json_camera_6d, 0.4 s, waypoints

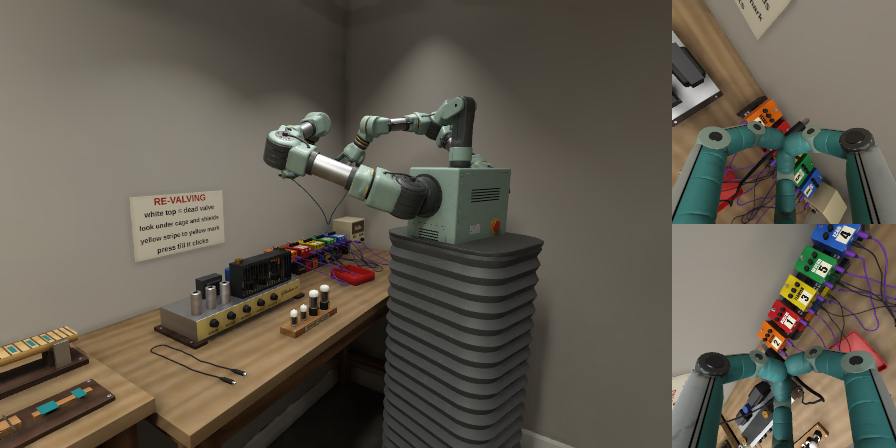R 19 -198 1479, -50 74 45, 67 66 -33, 2, tips 0 -6 127, 10 4 131, -10 4 131. L -192 -177 1342, -53 70 47, -64 -70 31, 1, tips 0 7 129, 9 -3 133, -8 -2 134. Base. Camera 482, 1 -98 -17
{"right": {"position": [0.019, -0.198, 1.479], "rotation": [0.544, -0.139, 0.827, 0.675, 0.659, -0.333], "gripper": 0.002, "thumb": [0.000, -0.006, 0.127], "index": [0.010, 0.004, 0.131], "middle": [-0.010, 0.004, 0.131]}, "left": {"position": [-0.192, -0.177, 1.342], "rotation": [-0.548, 0.136, -0.825, -0.643, -0.699, 0.312], "gripper": 0.001, "thumb": [0.000, 0.007, 0.129], "index": [0.009, -0.003, 0.133], "middle": [-0.008, -0.002, 0.134]}, "base": [0.000, 0.000, 0.000]}

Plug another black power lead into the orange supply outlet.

{"right": {"position": [0.013, -0.197, 1.476], "rotation": [0.545, -0.144, 0.826, 0.677, 0.657, -0.332], "gripper": 0.000, "thumb": [0.000, -0.001, 0.126], "index": [-0.004, -0.002, 0.120], "middle": [0.004, -0.002, 0.121]}, "left": {"position": [-0.198, -0.175, 1.338], "rotation": [-0.549, 0.143, -0.823, -0.646, -0.698, 0.310], "gripper": 0.000, "thumb": [0.000, 0.001, 0.125], "index": [-0.007, 0.004, 0.119], "middle": [0.011, 0.006, 0.117]}, "base": [0.000, 0.001, 0.000]}
